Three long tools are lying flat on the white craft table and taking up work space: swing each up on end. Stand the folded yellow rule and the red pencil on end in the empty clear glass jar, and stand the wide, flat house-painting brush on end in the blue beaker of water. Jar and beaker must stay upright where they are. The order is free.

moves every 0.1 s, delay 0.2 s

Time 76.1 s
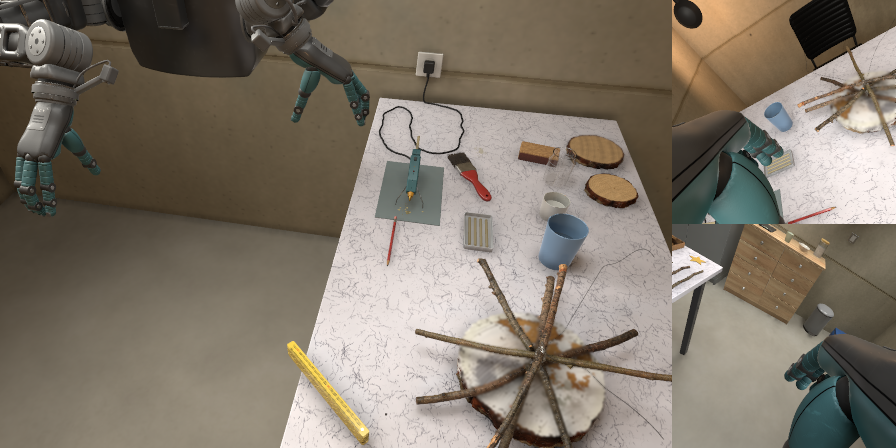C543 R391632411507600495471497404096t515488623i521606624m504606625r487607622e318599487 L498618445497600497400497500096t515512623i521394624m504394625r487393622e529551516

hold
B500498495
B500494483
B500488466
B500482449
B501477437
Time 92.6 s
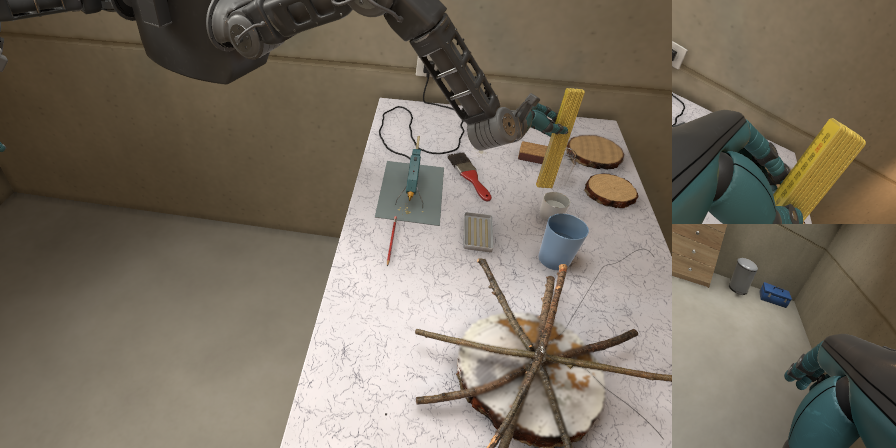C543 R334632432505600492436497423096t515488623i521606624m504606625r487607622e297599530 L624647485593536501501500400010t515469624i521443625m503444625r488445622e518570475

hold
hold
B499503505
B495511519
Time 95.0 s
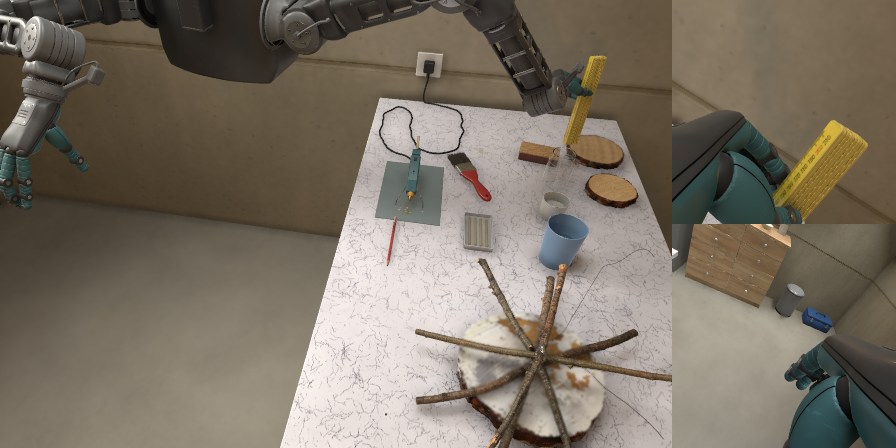C543 R382632414506600494453497412096t515488623i521606624m504606625r487607622e325599503 L656652536591535521521504402011t514469624i521443625m503444625r488444622e556575494

L499522494505500499500
L500523496
L500523499
L500523501499500500500
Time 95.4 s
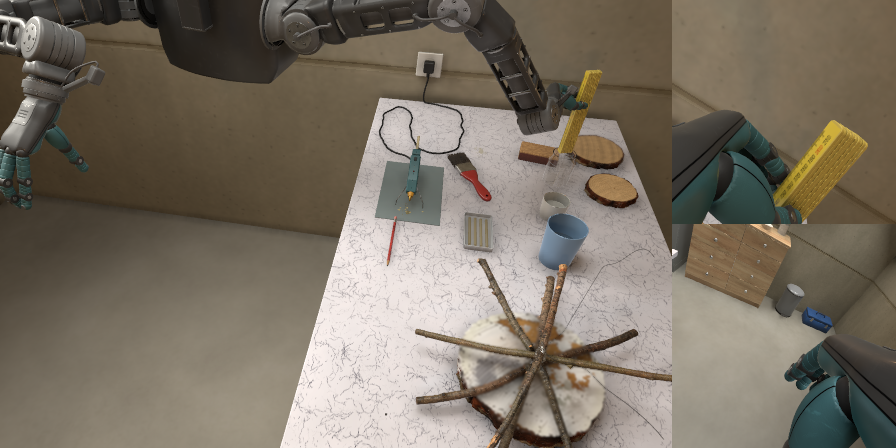C543 R382631414506600494453497412096t515488623i521606624m504606625r487607622e325599503 L655661533592532524522510403011t514469624i521443625m503444625r488444622e558584492

L499523504497500500500
L499522506495500499500
L499521508493500499500
L499521509493500499500
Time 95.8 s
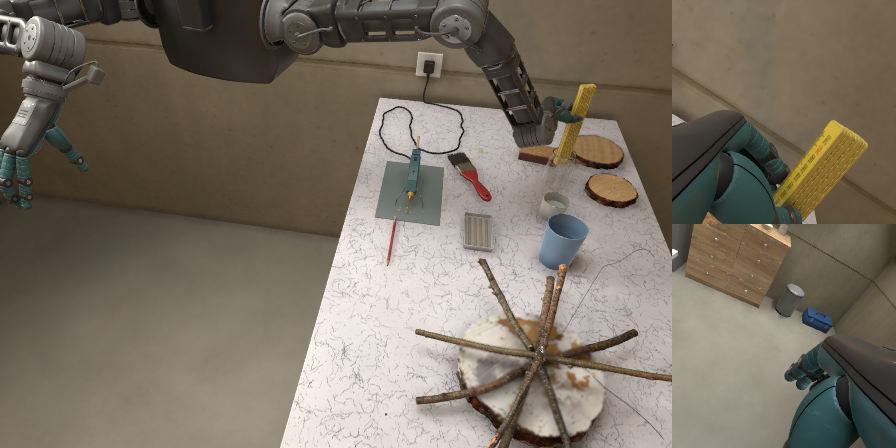C543 R382631414506600494453497412096t515488623i521606624m504606625r487607622e325599503 L655669534592533523522508403011t514469624i521443625m503444625r488444622e560589492

L499521508493500500500t501460480r501507497
L499520506495500500500
L500517504497500500500
L500511502
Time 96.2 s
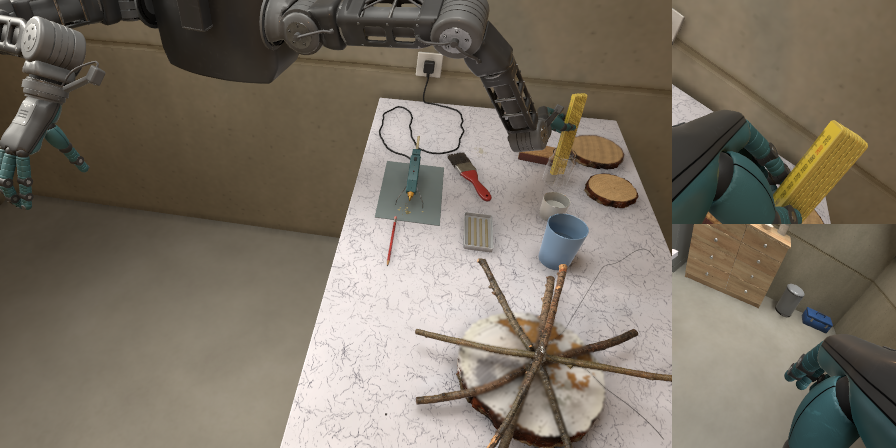C543 R382631414506600494453497412096t515488623i521606624m504606625r487607622e325599503 L655679538592534520522498402011t514469624i521443625m503444625r488444622e561596493

L500504500
hold
hold
hold
Lt500478492i499513495m501506497r500503499
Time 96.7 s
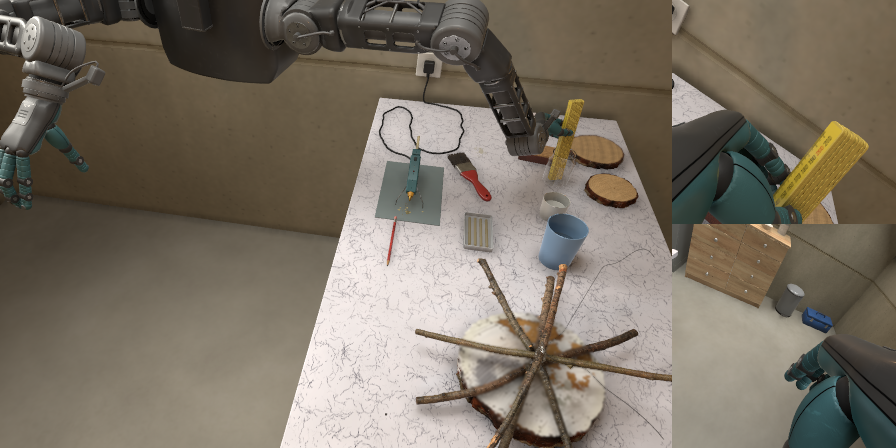C543 R382632414506600494453497412096t515488623i521606624m504606625r487607622e325599503 L655682538592534519522497402011t514469624i521443625m503444625r488444622e561598493

Lt499500500i500501500m500501500r500501500
Lt500502500i500498500m500498500r500498500
Lt500503500i500496500m500496500r500496500
Lt500507500i500489500m500489500r500489500
Lt501510500i500487500m500486500r500485500
Lt501505500r500490500
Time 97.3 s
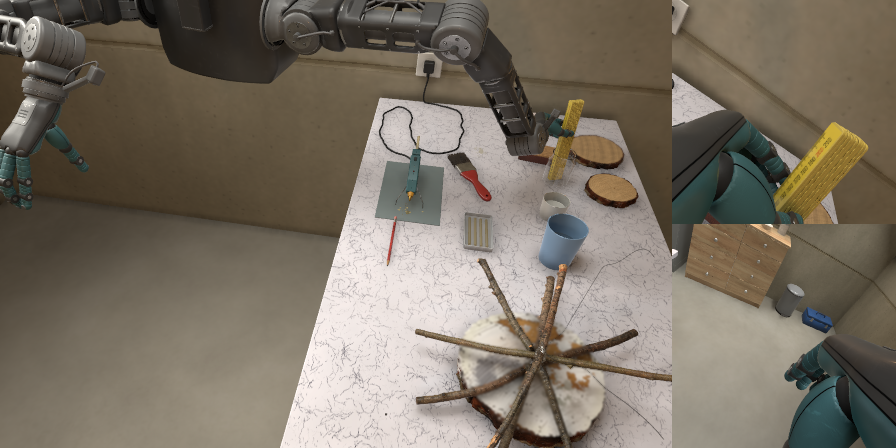C543 R382631414506600494453497412096t515488623i521606624m504606625r487607622e325599503 L655681538592534519522497402021t514474624i521437625m503438625r487439622e561598493

Li500496500m501495500r500494500
Lt500498500m501499500
hold
L499500500
hold
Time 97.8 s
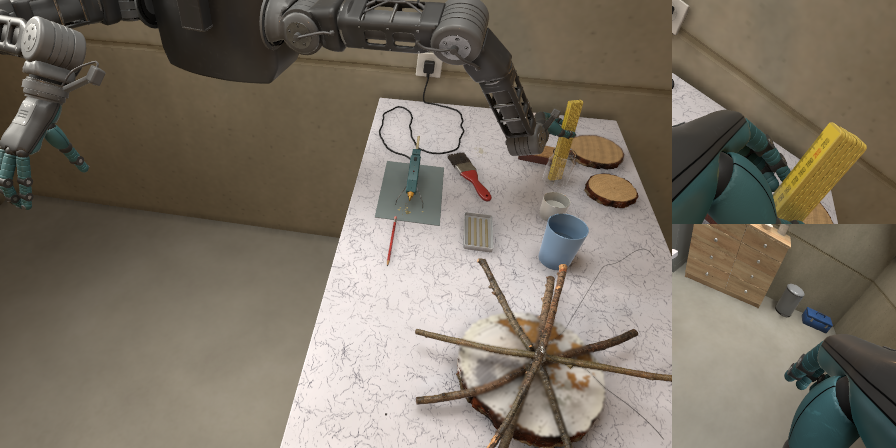C543 R382632414506600494453497412096t515488623i521606624m504606625r487607622e325599503 L655682538592534519522497402036t515479624i521428625m504428625r487427622e561598493

hold
L499500500
L496499499
L489497497
L481492495
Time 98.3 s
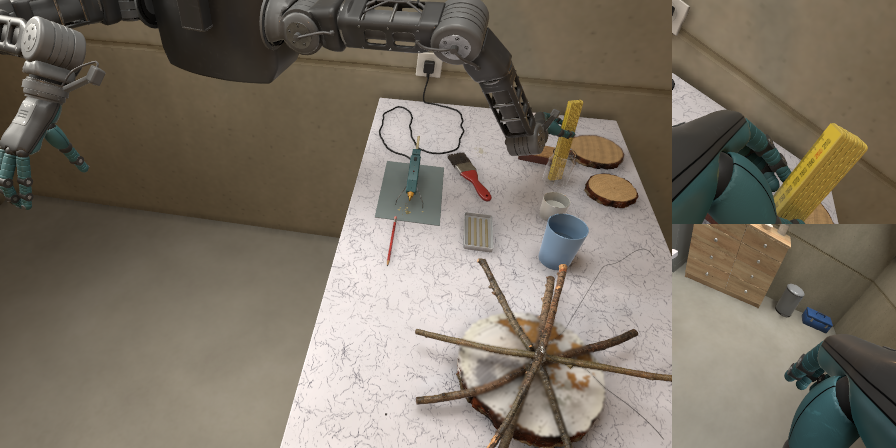C543 R382632414506600494453497412096t515488623i521606624m504606625r487607622e325599503 L654682538592534519522497402035t515478624i521428625m504428625r487427622e561597493

L472486493
L467478492e491461500
L465469492e488455503
L469461493
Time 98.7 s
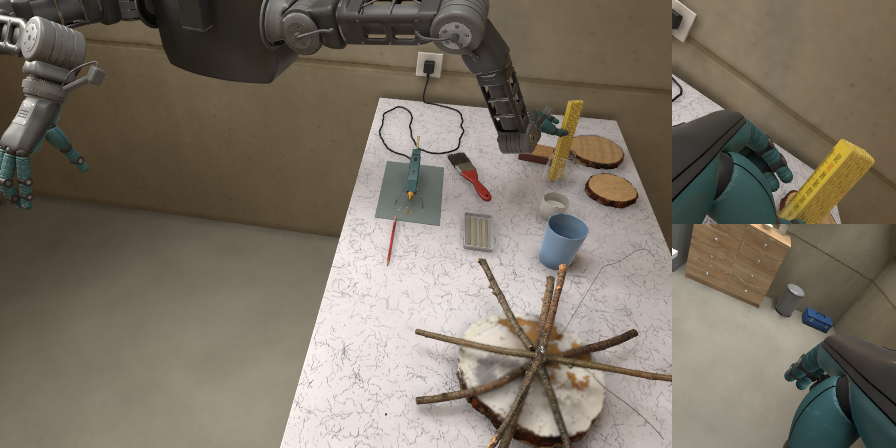C543 R382632414506600494453497412096t515488623i521606624m504606625r487607622e325599503 L646678536592534519522497402035t515478624i521428625m504428625r487427622e559587492

L473455494
L479451496
L483451496
L488454497
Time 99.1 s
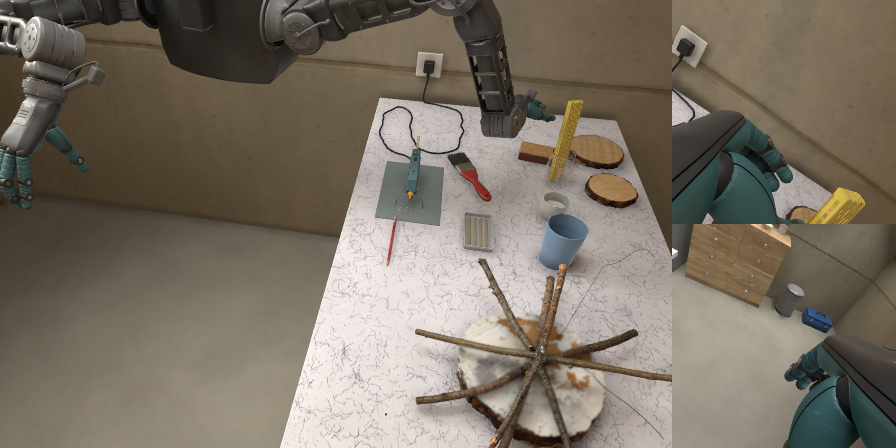C543 R382632414506600494453497412096t515488623i521606624m504606625r487607622e325599503 L635664534592534519522497402035t515478624i521428625m504428625r487427622e554572493

L491458498
L494467499
L496476500
L498486500
